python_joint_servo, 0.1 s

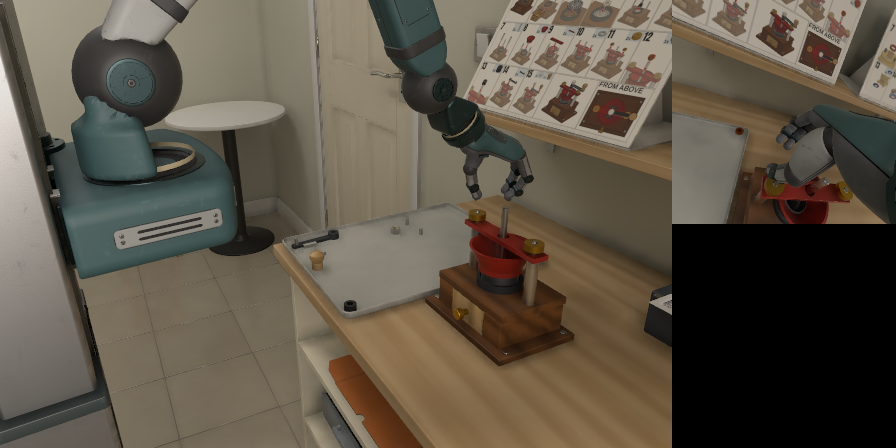R joints 7 33 125 -20 26, 583 -33 199, 17 24 -96, 89 -45 4, 33, tips 15 24 124, 23 72 125, 6 72 124. Torso joints 736. Base. Camera -37 -667 525, 42 81 -40, 88 -48 -4
arm.servo_j([0.116, 0.580, 2.175, -0.353, 0.450])
arm.gripper.move(0.033)
arm.move_thumb(0.015, 0.024, 0.124)
arm.move_index(0.023, 0.072, 0.125)
arm.move_middle(0.006, 0.072, 0.124)
torso.move(0.736)
base.move(0.000, 0.000, 0.000)

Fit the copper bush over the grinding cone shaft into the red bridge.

arm.servo_j([0.084, 0.641, 2.059, -0.283, 0.339])
arm.gripper.move(0.026)
arm.move_thumb(0.016, 0.027, 0.123)
arm.move_index(0.023, 0.070, 0.125)
arm.move_middle(0.006, 0.070, 0.125)
